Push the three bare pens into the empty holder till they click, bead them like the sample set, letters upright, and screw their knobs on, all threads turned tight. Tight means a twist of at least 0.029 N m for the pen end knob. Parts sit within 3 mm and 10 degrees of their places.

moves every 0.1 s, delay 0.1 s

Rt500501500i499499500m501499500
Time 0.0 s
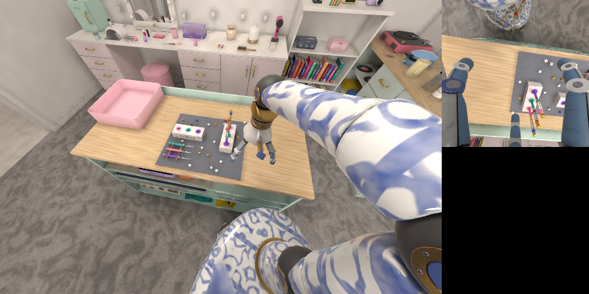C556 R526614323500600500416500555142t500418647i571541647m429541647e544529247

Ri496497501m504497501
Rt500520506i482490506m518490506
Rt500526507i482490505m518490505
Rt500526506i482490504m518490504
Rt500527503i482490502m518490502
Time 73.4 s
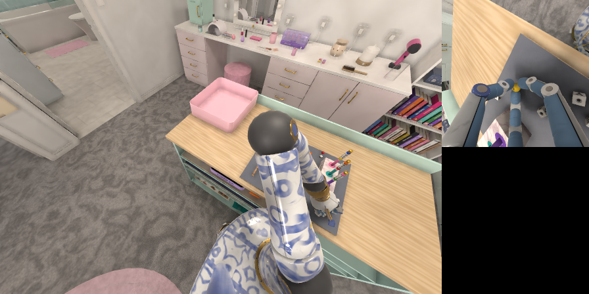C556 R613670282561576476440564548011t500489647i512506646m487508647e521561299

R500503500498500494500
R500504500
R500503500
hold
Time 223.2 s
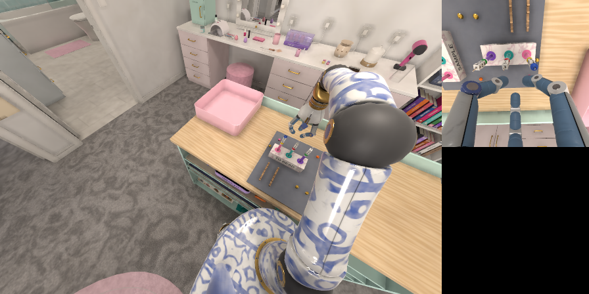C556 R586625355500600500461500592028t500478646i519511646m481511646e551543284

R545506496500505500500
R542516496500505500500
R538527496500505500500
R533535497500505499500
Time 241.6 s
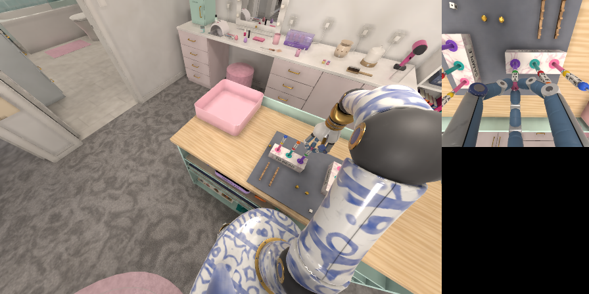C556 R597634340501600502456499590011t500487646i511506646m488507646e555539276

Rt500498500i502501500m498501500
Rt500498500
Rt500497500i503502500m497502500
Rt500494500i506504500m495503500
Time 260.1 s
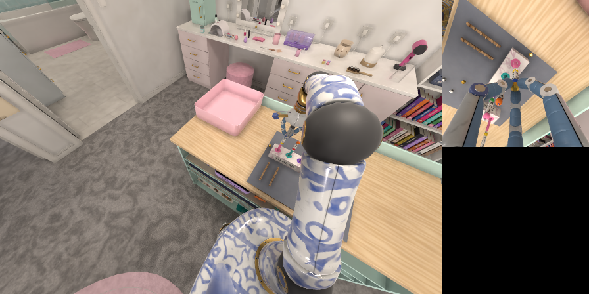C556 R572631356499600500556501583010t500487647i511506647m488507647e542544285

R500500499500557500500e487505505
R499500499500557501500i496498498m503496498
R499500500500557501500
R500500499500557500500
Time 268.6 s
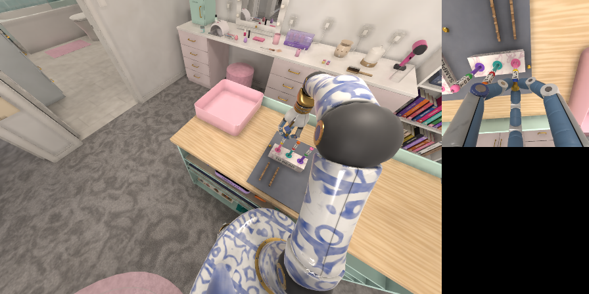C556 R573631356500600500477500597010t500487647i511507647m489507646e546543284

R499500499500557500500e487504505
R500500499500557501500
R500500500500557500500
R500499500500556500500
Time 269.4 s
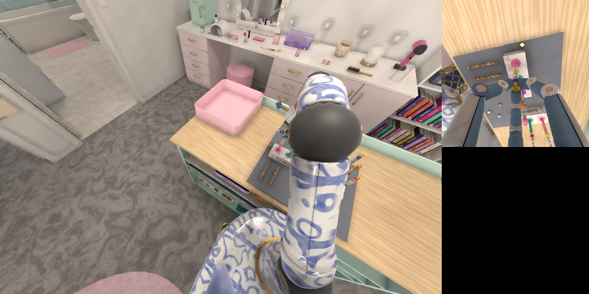C556 R573631356499600500599501514010t500487647i511508647m489508646e537546287

R500500499500557500500
R500500500500557500500
R500499500500557500500e484509506
R500499499500557500500
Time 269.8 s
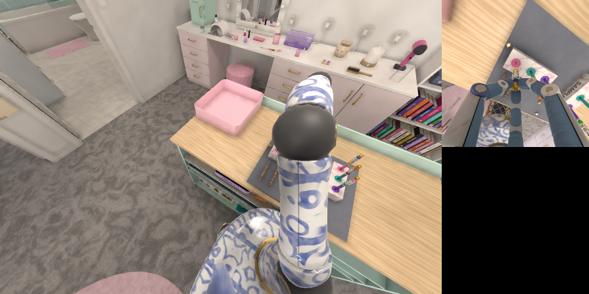C556 R573631356499600500577501437010t500487647i511508647m489508646e532548289

R499500499500557500500
R499500499500557500500
R500499500500557500500
R500499500500557500500e485514508
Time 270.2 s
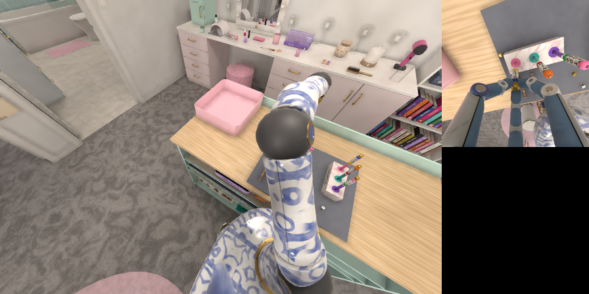C556 R572632356499600501506501400010t500487647i511507647m489507646e525552292

R500500500500544500500
R499500499500522500500
hold
R500499500
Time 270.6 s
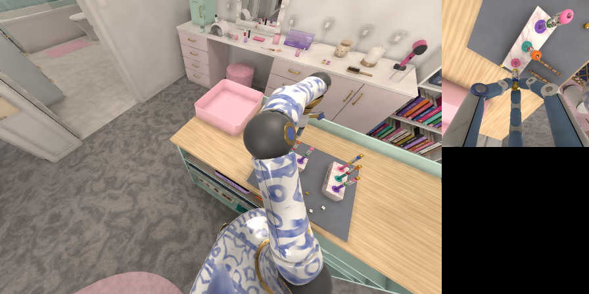C556 R573631356499600501447501415010t500487647i511507647m489507646e521556294

R500499500500500500500
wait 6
Rt500502499i498499499m501499499
Rt500499500i499500500m501500500
Ri501501500m499501500
Rt500498500i502501500m498501500
Rt500498500i502501500m498501500
Rt500497500i503502500m497502500
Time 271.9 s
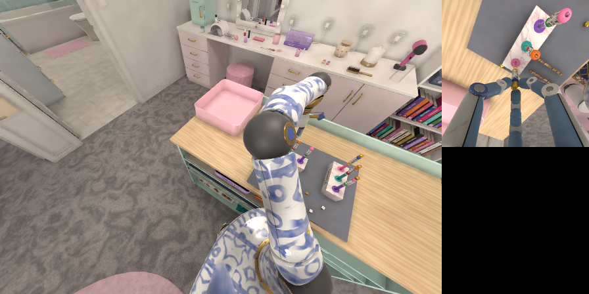C556 R573631356499600501447501415013t500485647i512508647m488508646e521556294

Rt500496500i504502500m496502500
Rt500497499
hold
hold
R500499500500488500500
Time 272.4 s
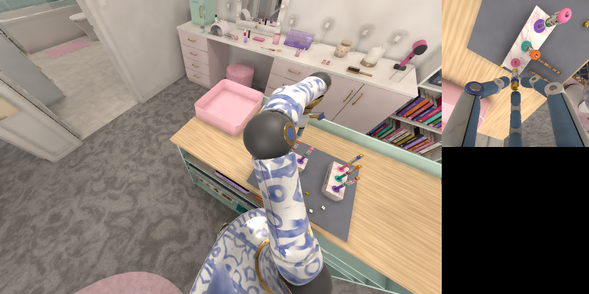C556 R573631356499600501447501415022t500480647i516510647m484510646e521556294

R500499500500466500500
R500499499500449500500
R500500499500444500500
R500500500500443500500e513490494
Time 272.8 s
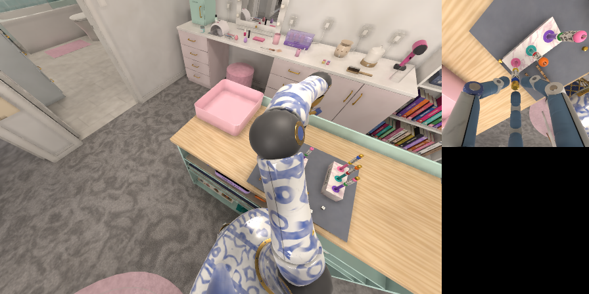C556 R572631356499600501486501401023t500480646i516510647m484510646e524553292

R501499500500443500500
R501499500500443500500
R500499500500443500500
R500500500500443500500
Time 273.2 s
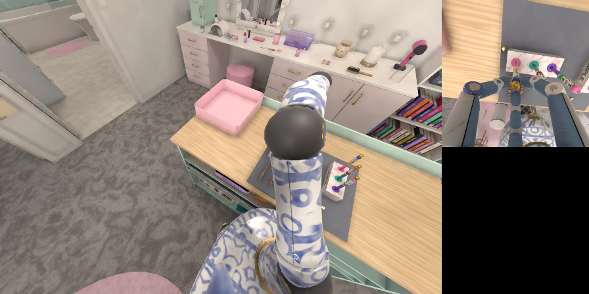C556 R573631356498600500564501423023t500480646i516510647m484510646e530549290

R500500500501444500500e511494495
R500499500501443500500
R500500500500443500500
R501500500500443500500
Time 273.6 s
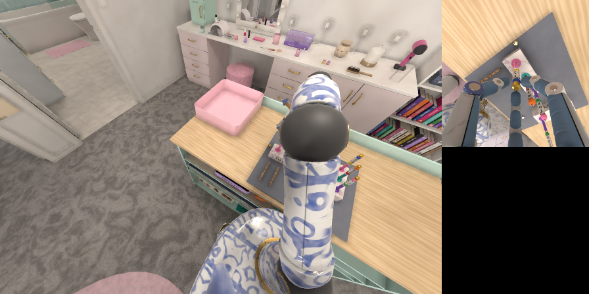C556 R572631356498600500600502495023t500480646i516510647m484510646e535546288

R501500499500443500500
R500499499500443500500
R500499500500443500500e508497497
R500500500500443500500
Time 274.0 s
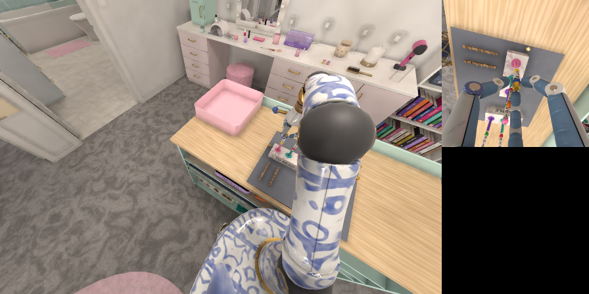C556 R573631356499600500571501571023t500480646i516510647m484510646e541544286

R500500500500444500500
R500500500500443500500
R500500500500443499500
R500499500500443499500
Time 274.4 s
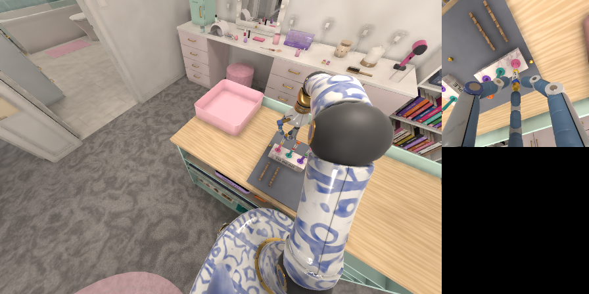C556 R573631356499600500506501600023t500480646i516510647m484510646e545543284

R500499500500443500500
R500500500500443500500
R500500500500444500500e507499497
R500500499500443500500
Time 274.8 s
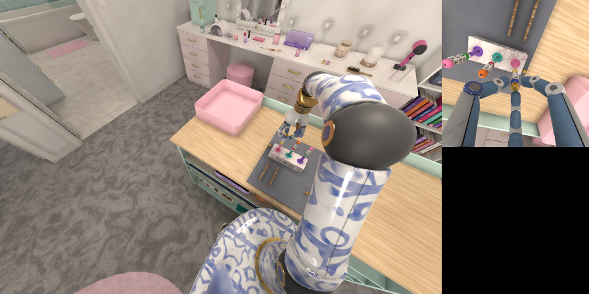C556 R573631356500600500424500564023t500480646i516510647m484510646e550542282

R500500500500443500500
R500499500500443500500
R500499500500443500500
R500500500500444500500
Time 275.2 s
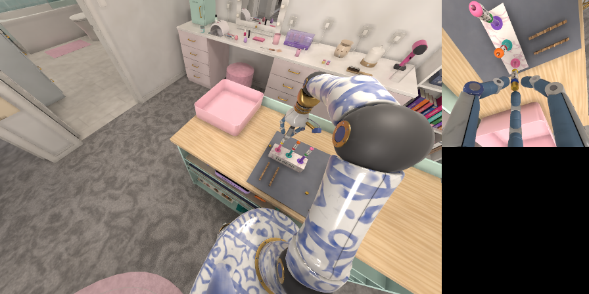C556 R573631356500600501401500487023t500480646i516510647m484510646e554541281

R501500500500444500500
R500500500501455500500e504499498
R500500499501477500500
hold
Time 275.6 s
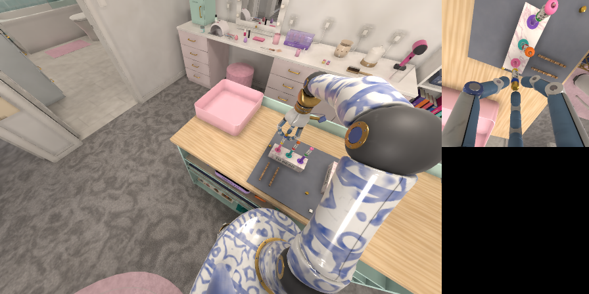C556 R573631356499600501437500422023t500480646i516510647m484510646e557541280

hold
hold
hold
Rt500502500i497498500m501499500
Rt500505500i495497500m503497500
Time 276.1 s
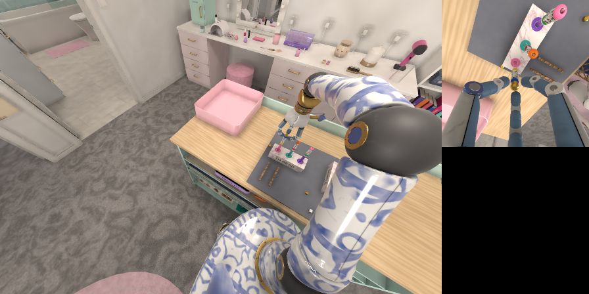C556 R573631356499600501442501419023t500480646i516510647m484510646e557541280

hold
Rt500505500i495497499m504498500
Rt500505500i495497499m504498500
Rt500499500i496497500m504498500
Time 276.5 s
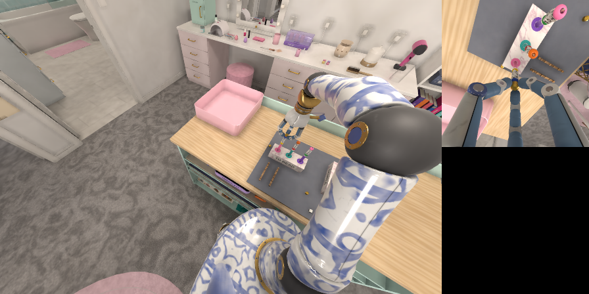C556 R573631356499600502442501419013t500485647i511507647m487507646e557541280

Rt500499500i500499500m504498500
Rt500504498i497498498m502499498
R500500500500504500500t500506498i496498497m502499498
R500500500500523500500
R500499500500545500500m502498499
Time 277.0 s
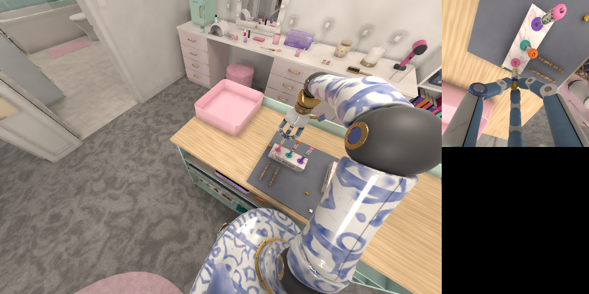C556 R573631356499600501440501420011t500486647i511506647m489507646e557541280

R499499500500557500500
R500499500499559500500
R500499500500560501500
R500500500500559500500
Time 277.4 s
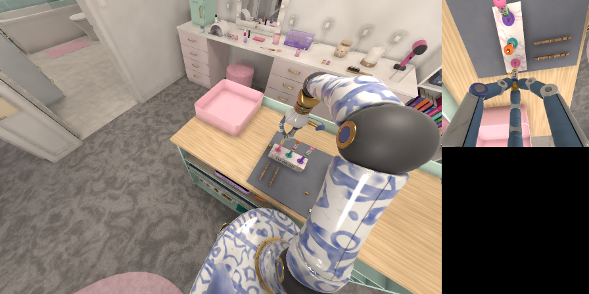C556 R573631356500600501404500471011t500486647i510507647m488507646e554541281

R500499500500559500500
R500499500500559500500e488502504
R500499500500559501500
R500500499500559501500
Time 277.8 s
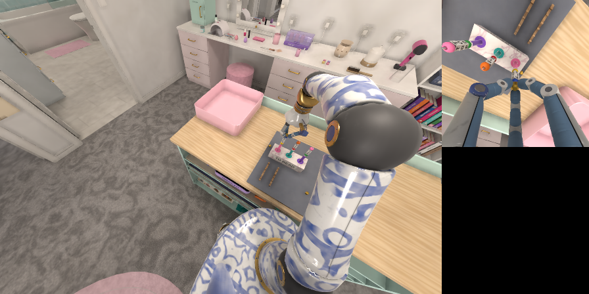C556 R573631356500600500422500562011t500486647i510507647m488507647e549542282

R500500499500559500500t500503499i497496498m504497498
R500499499499560500500
R500499500500560500500e487504505
R500500500500559500500
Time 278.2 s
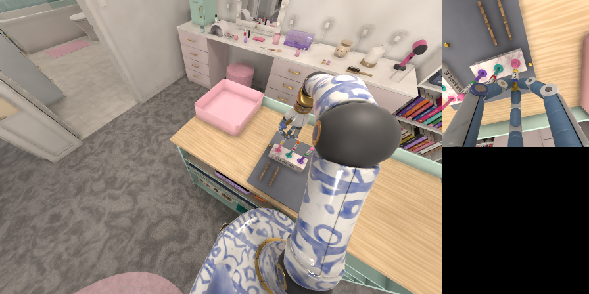C556 R573631356500600500486500599011t500487647i511507647m488508647e546543284

R499500499500559500500i495499498m503496498
R500500499500559501500
R500499499500560500500
R500499499500559500500e486505505
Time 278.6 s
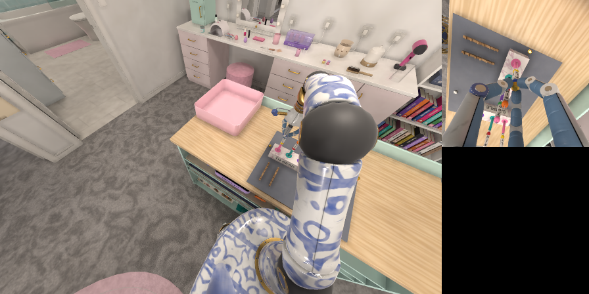C556 R572631356499600499566501575010t500487647i512505647m489509647e541544286

R500500500500559500500i494501498m502494498
R500500499500559500500
R500500499500560500500
R500500499500555500500
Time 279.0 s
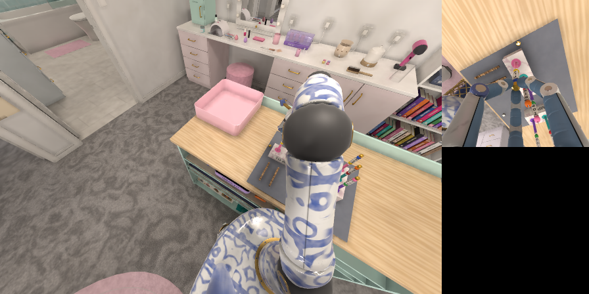C556 R573631356498600500599502488010t500487647i512505647m488507647e535546288

R500500499500535500500
R500499499500514500500
Rm504498498
hold
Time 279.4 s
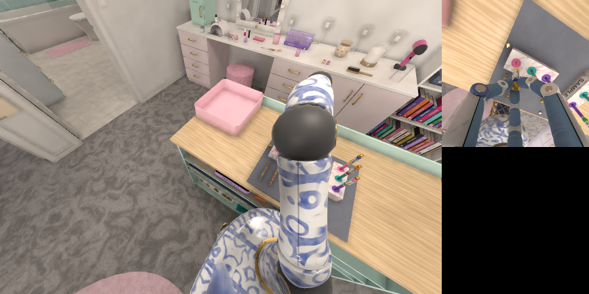C556 R573631356498600500580502440010t500487647i512506647m488505646e532548289

R500500500500503500500t500503499i490499496m506498497
R500500500500520500500t500506497i486497493m509496495
R500500499500539500500i485496493m510496495e488507505
R500500499500549500500i485497493
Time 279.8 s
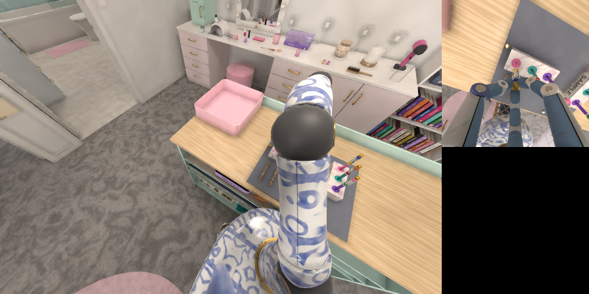C556 R572631356498600501572502431010t500488646i512506647m489506646e531548289

R500499499500551500500i486498494m509495495
R500499499500551500500
R500500499500551500500
R499500500500551500500
